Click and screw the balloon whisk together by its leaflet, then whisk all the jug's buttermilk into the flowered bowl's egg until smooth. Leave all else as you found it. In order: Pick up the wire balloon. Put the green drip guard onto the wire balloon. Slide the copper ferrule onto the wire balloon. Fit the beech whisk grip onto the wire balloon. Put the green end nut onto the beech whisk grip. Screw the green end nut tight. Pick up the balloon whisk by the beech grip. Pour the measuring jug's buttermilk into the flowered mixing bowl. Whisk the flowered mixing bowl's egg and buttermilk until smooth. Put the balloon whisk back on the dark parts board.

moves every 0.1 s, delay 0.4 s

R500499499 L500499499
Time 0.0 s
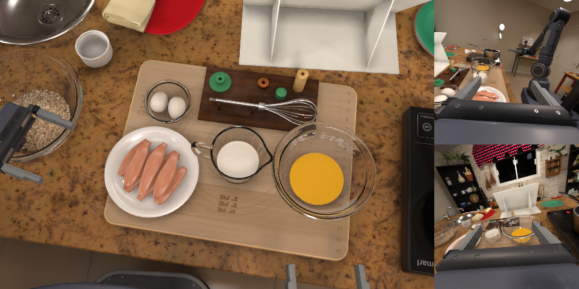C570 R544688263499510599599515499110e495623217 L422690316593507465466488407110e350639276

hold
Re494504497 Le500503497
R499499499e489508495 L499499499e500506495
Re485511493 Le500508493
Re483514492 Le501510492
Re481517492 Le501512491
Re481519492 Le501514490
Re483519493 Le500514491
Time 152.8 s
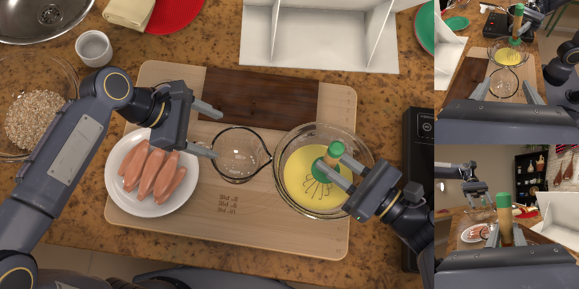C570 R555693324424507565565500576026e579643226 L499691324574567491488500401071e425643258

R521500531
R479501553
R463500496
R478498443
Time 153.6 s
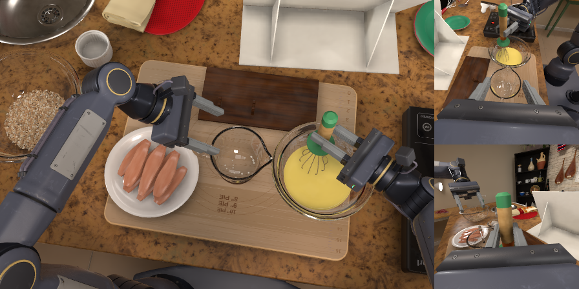C570 R544693320424506565565500576026e576643215 L499691325574567491488499401071e425643258

R477498469
R532499449
R534499506
R504500558
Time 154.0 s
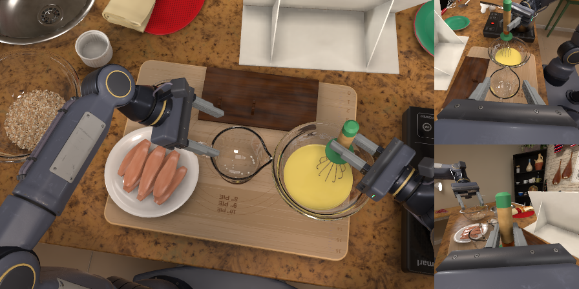C570 R548694326424506564565500576026e579643225 L499691325574567491488500401071e425643258

R466501519
R457499460
R507497464
R556499500
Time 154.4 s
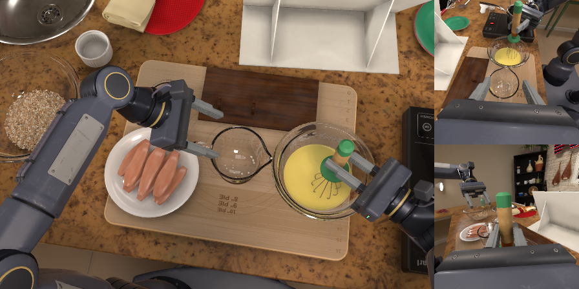C570 R553693322424506565565500576026e580643228 L499690324574567491488500401071e425643258

R548503513
R519502506
hold
hold
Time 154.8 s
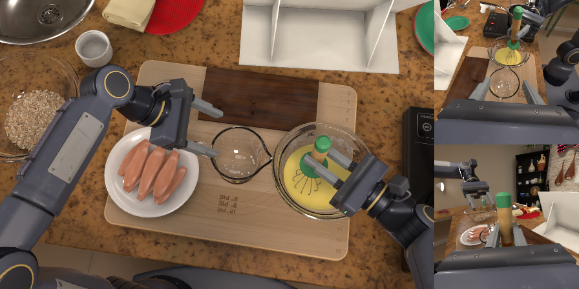C570 R550693317425506566566499575026e577643220 L498690323574567491488500401071e425643258

hold
R494499503
R465499521
R441499529
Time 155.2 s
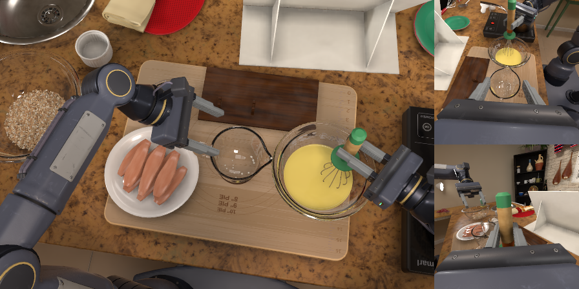C570 R559694319424506565565500576026e578643223 L499691324574567491488500401071e425643258

R469499483
R514499440
R534498480
R529499550
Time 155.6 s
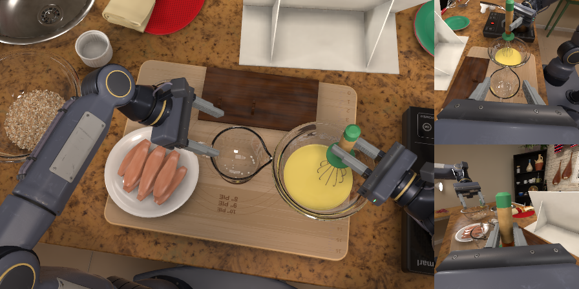C570 R549694325424506565565500576026e579643227 L499691324574567491488500401071e425643258

R489501542
R444500485
R479497458
R550498469
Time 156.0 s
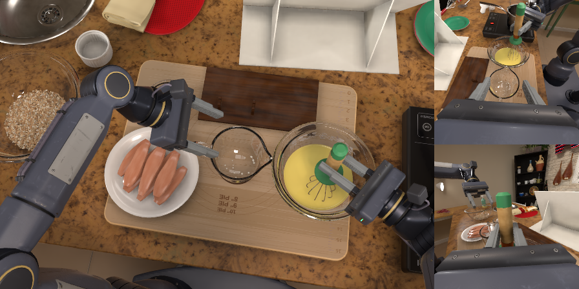C570 R553693319424506565565500576026e579643226 L499690323574567491488500401071e425643258

R541500513
R479501552
R458499516
R482499444
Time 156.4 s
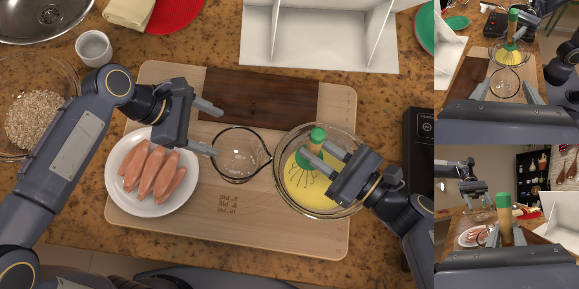C570 R547693317425506566566500575026e577643218 L498690324574567491488500401071e425643258

R520497454
R546498526
R511502546
R447502514
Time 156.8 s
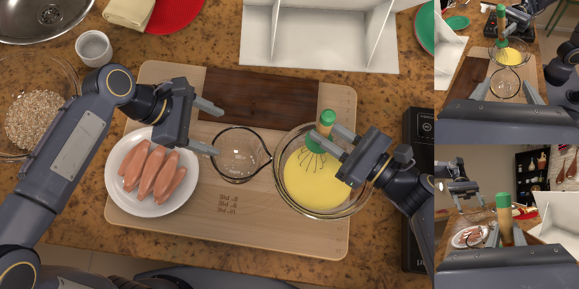C570 R545694317425506565566500576026e576643216 L499691325574567491488499401071e425643258

R461497472
R532497452
R546499492
R501501554
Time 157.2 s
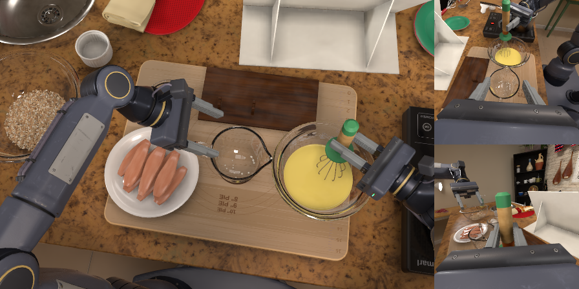C570 R550694327424506565565500576026e579643225 L499691325574567491488499401071e425643258

R468501536
R463499464
R495496445
R546497494
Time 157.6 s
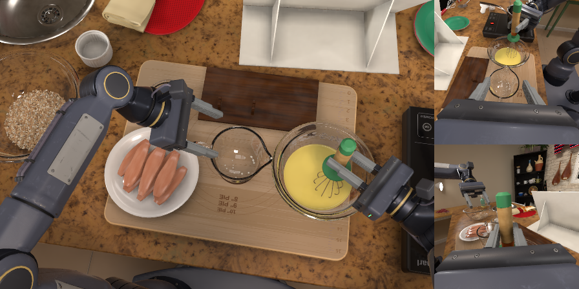C570 R554693320424506565565500576026e579643227 L499690324574567491488500401071e425643258

R538501536
R466503535
R449499497
R506498449
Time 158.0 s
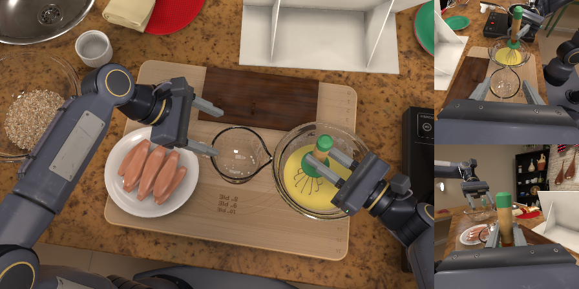C570 R552692317425506566566499575026e577643220 L498690323574567491488500401071e425643258

R540498466
R525499538
R489501552
R454501490
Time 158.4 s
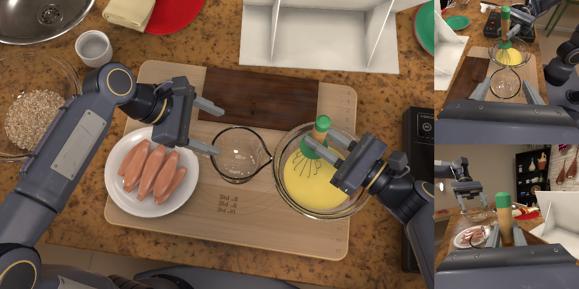C570 R544694321424506565565500576026e577643217 L498691325574567491488500401071e425643258

R476498453
R542497477
R547500519
R481502544
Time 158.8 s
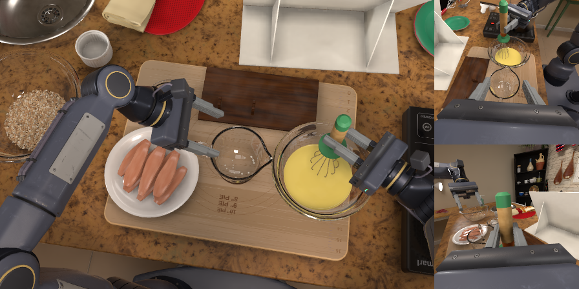C570 R548694327424507564565501576026e578643222 L499691326574567491488499401071e425643258

R451500517
R487499453
R527497452
R535498519
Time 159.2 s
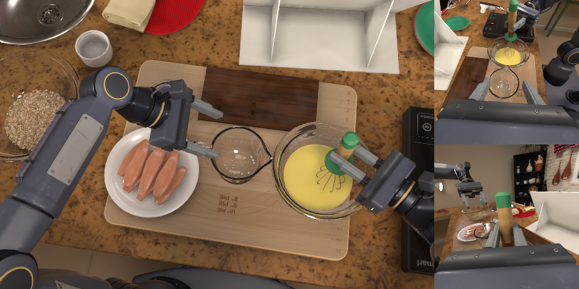C570 R550694326424506565565500576026e579643227 L499691325574567491488500401071e425643258

R514501556
R462502516
R453498468
R517497461
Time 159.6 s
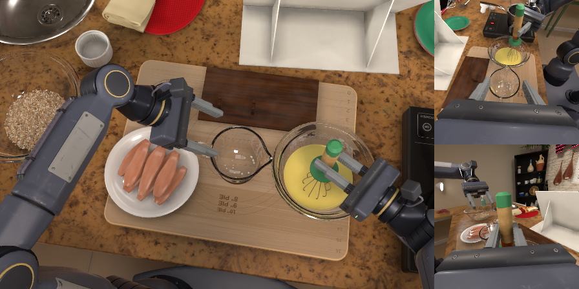C570 R553693319425506565566500575026e578643221 L499690323574567491488500401071e425643258

R554499491
R509502538
R462501543
R467499483
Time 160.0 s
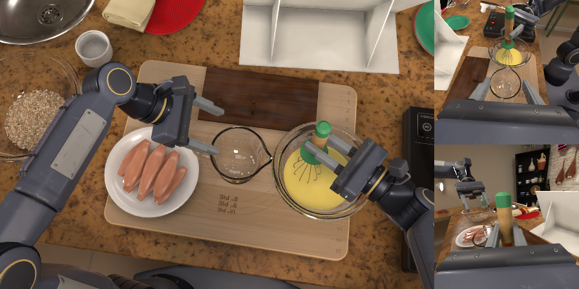C570 R543693318424506565565500576026e577643217 L498691324574567491488500401071e425643258

R498498438
R531497479
R542499541
R492503540
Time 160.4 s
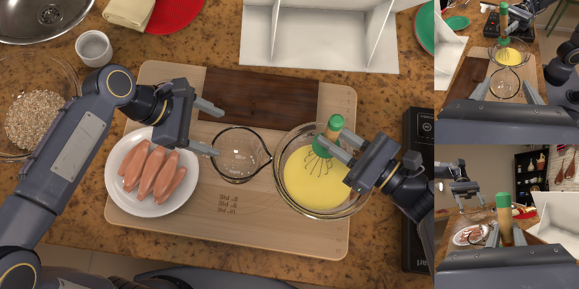C570 R545694323424507565565500576026e578643222 L499691326574567491488499401071e425643258

R441501499
R480497464
R545498460
R537500511
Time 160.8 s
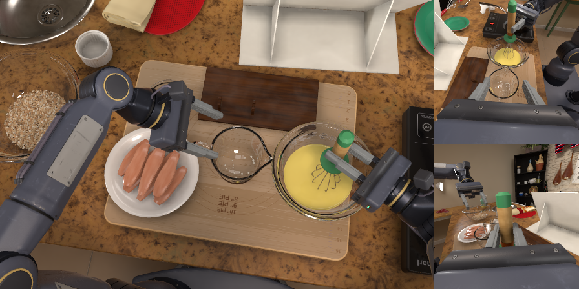C570 R555694325424507565565500576026e579643227 L499691325574567491488500401071e425643258

R489501558
R464500518
R468498448
R511496457
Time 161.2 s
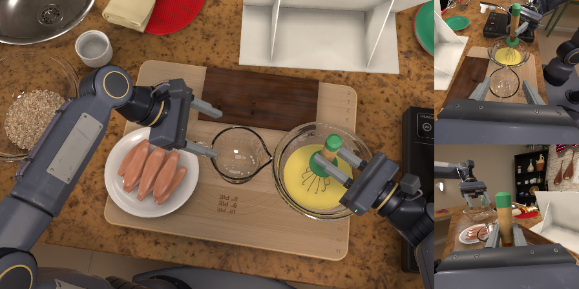C570 R555693315425506566566500575026e578643221 L499690324574567491488500401071e425643258

R556499514
R520503541
R450502529
R459498483
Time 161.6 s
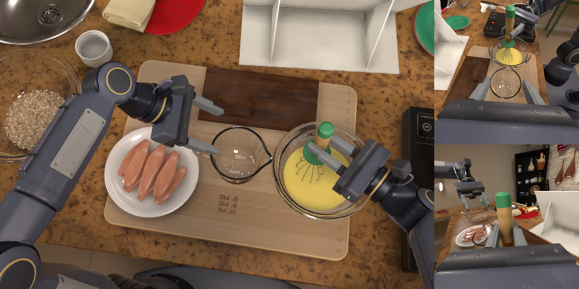C570 R544693314425506566566500575026e576644215 L498691324574567491488500401071e425643258

R522498444
R540498483
R517500553
R479502543
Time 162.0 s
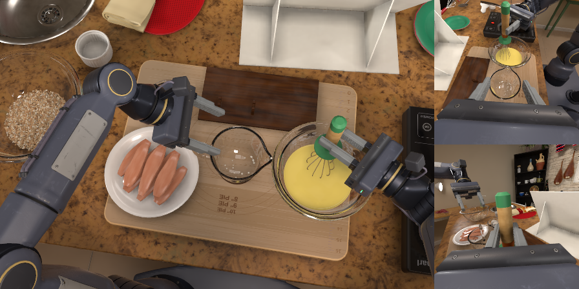C570 R543694322424507565565500576026e578643221 L498691325574567491488500401071e425643258

R451500473
R484497453
R544498485
R558501512
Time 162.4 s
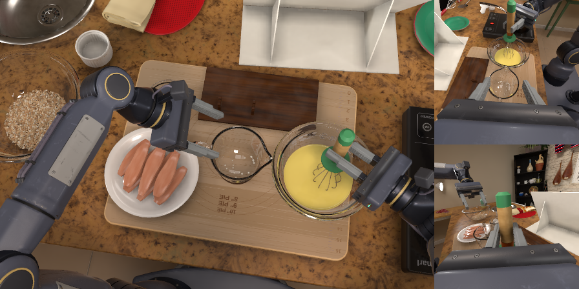C570 R552694328424507564565500576026e579643228 L499691325574567491488500401071e425643258

R530503510
hold
R499498497
R500498498
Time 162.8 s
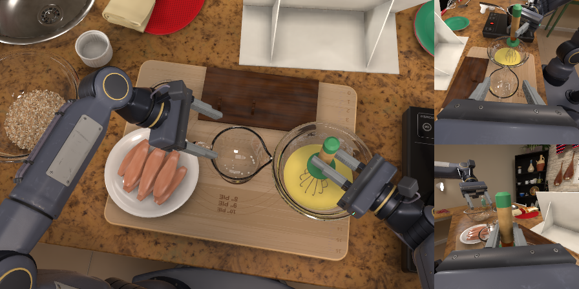C570 R557693319424506565565500576026e578643222 L499691324574567491488500401071e425643258

hold
hold
hold
R465499520
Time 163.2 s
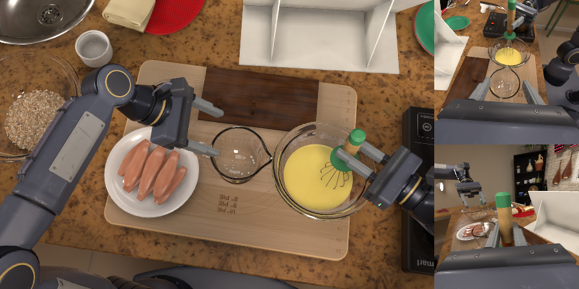C570 R558693319424506565565500576026e578643223 L499691324574567491488500401071e425643258

R438499531
R466500486
R514499440
R534498478
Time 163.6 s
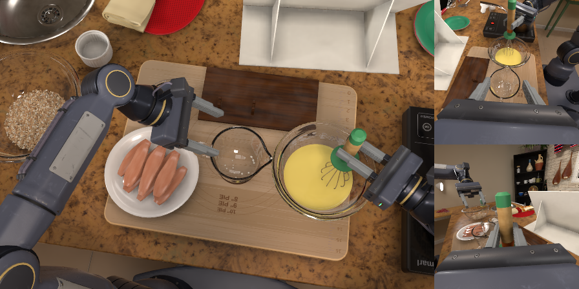C570 R553693323424506565565500576026e579643225 L499691324574567491488500401071e425643258

R530499548
R492502545
R444500489
R473496458
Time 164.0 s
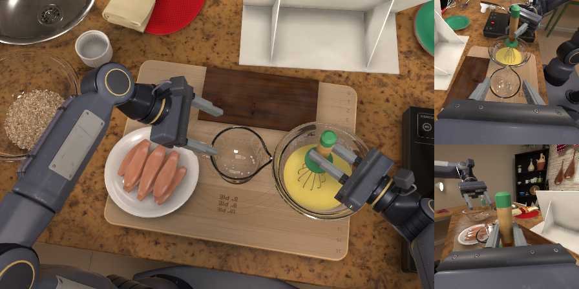C570 R550693313425506566566500575026e577643217 L499690324574567491488500401071e425643258

R548498467
R546500509
R482501552
R457499523
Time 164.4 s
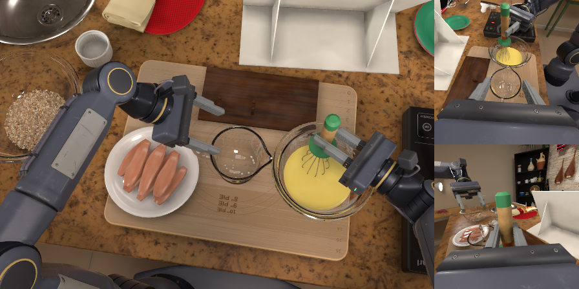C570 R541694321424506564565500576026e578643218 L499691325574567491488500401071e425643258

R477499452
R513497445
R542498509
R526501548
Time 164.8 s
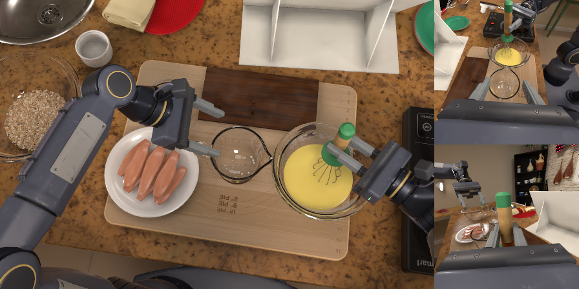C570 R545694328424507564564501577026e579643227 L499691325574567491488500401071e425643258

R463502525
R449498483
R513497455
R549498476
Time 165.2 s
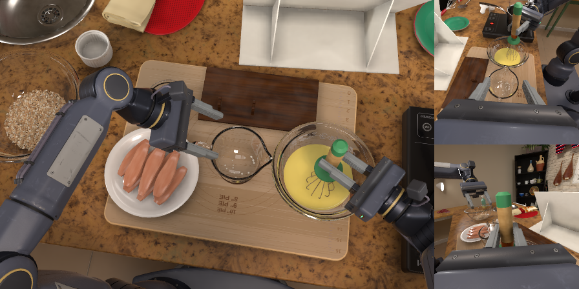C570 R555694324424507564564500576026e579643227 L499691325574567491488500401071e425643258

R518500536
R476501550
R463500488
R479498441
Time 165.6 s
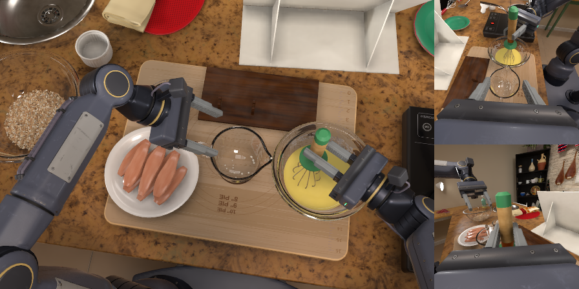C570 R554693315425506566566500575026e577643218 L499690324574567491488500401071e425643258

R526497473
R553499527
R498503540
R444501517
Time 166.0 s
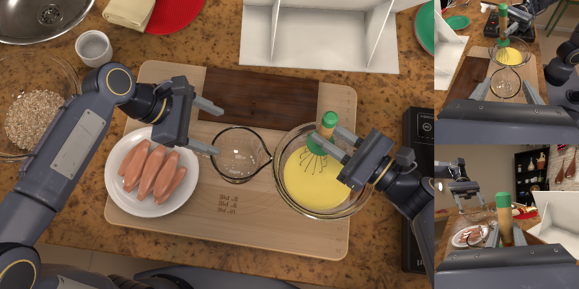C570 R544693316425506566566500575026e577644215 L499691324574567491488500401071e425643258

R477498468
R532498447
R535499501
R508500561
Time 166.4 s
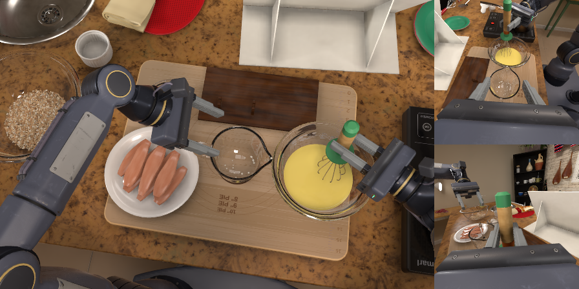C570 R548694326424506564565500576026e579643225 L499691325574567491488500401071e425643258

R472501529
R453500461
R500497457
R557498495
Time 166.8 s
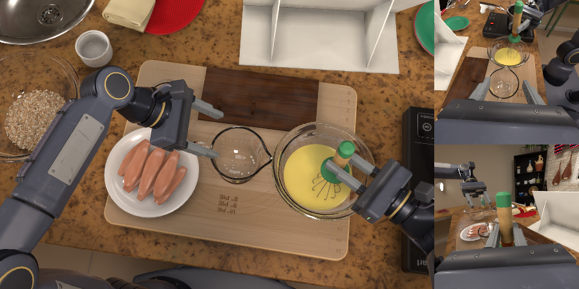C570 R553693321424506565565500576026e579643228 L499690324574567491488500401071e425643258

R525502533
R458502542
R460499492
R506499439e495506439
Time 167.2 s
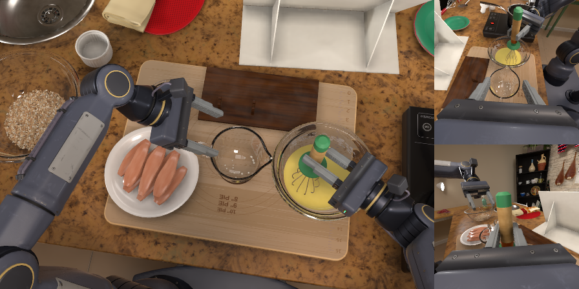C570 R550693316425506566566499575026e578643220 L498690323574567491488500401071e425643258

R533497472
R533499545
R499502551
R447501496
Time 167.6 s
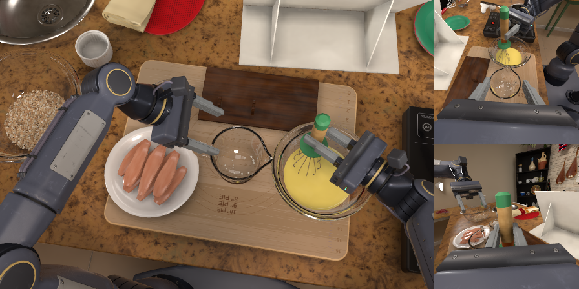C570 R545694319425507565566500576026e578644214 L498691325574567491488500401071e425643258

R467497460
R541498465
R547500506
R487501550
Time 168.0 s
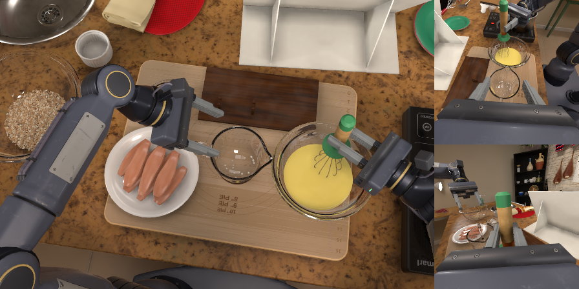C570 R544694325424506565565500576026e579643223 L499691326574567491488499401071e425643258

R458500531
R475499464
R505497437
R533498489
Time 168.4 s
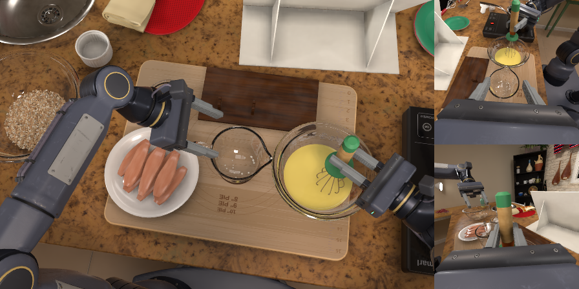C570 R551694326424506565565500576026e579643227 L499691324574567491488500401071e425643258

R542500545
R490502539
R441500499
R482497463
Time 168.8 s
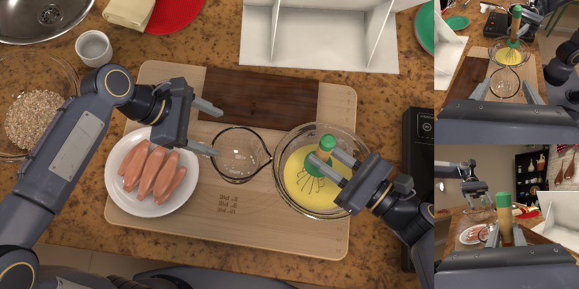C570 R548693313425506566566500575026e578644216 L499690323574567491488500401071e425643258

R544499458
R536500511
R490500558
R464500520
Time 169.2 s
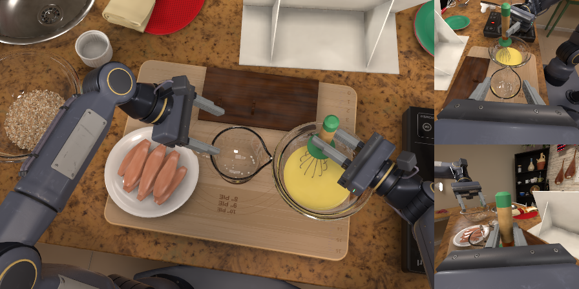C570 R541694322424506564565500576026e579644218 L499691325574567491488500401071e425643258

R468499448
R507497452
R555498511
R527502541
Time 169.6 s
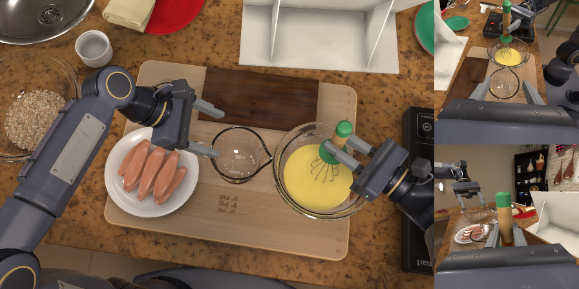C570 R546694327424507564565501576026e579643227 L499691326574567491488499401071e425643258

R455502532
R456498487
R517498444
R542499471
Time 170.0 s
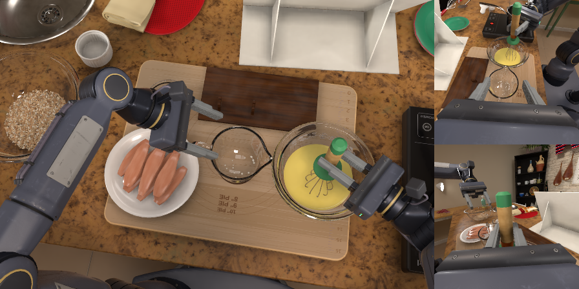C570 R557693321425507566566500575026e579643226 L499690324574567491488500401071e425643258

R520500540
R491502559
R459500498
R464497452
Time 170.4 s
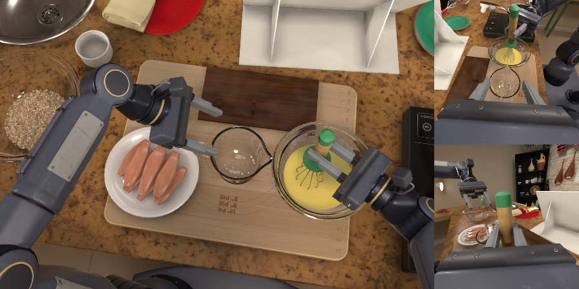C570 R553693313425506566566500575026e578644215 L499690323574567491488500401071e425643258

R520497469
R559500505
R544503512
R513500503
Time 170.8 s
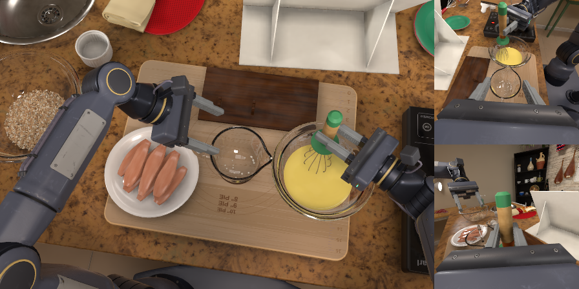C570 R543693318425506566566500575026e579644216 L498691325574567491488500401071e425643258

hold
hold
hold
R465500522
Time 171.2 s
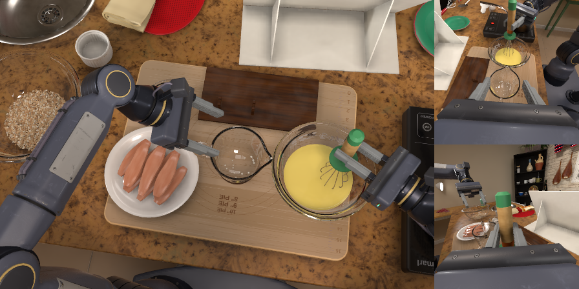C570 R559694320424506565565500576026e579643223 L499691325574567491488500401071e425643258

R438500532
R467500485
R515499439
R534497476
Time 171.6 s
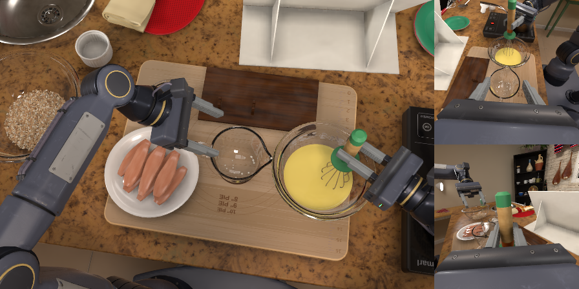C570 R553694323424506565565500576026e579643225 L499691324574567491488500401071e425643258

R531499546
R496502548
R446500494
R468497459
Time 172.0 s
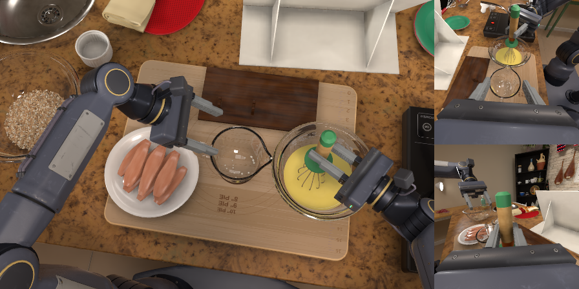C570 R550693312425506566566500575026e578644215 L499690324574567491488500401071e425643258

R542498464
R549500505
R489501550
R458500531
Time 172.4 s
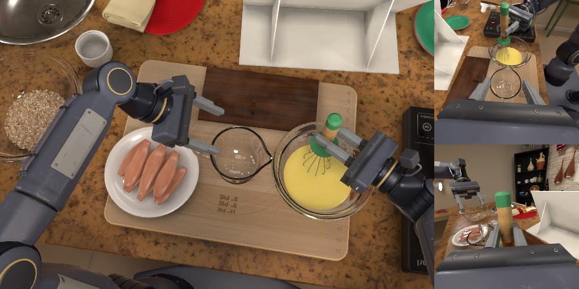C570 R541694321424506564565500576026e579644218 L499691325574567491488500401071e425643258

R474499464
R505497436
R533497489
R542500545
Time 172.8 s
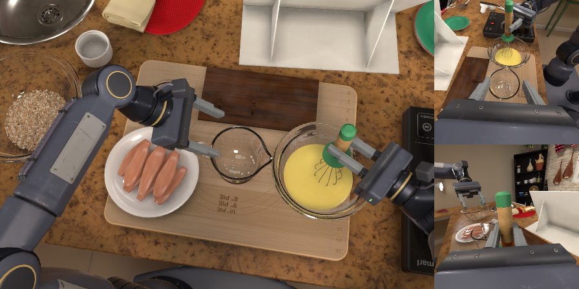C570 R548694329423507564564500577026e579643228 L499691325574567491488500401071e425643258

R490502538
R441500498
R482497462
R545498458
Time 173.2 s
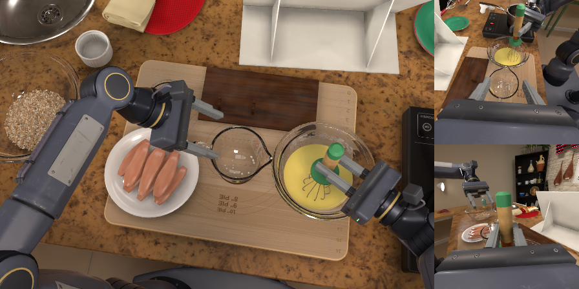C570 R555693323424507565565500576026e579643226 L499691324574567491488500401071e425643258

R535500512
R488501559
R465500522
R467498451
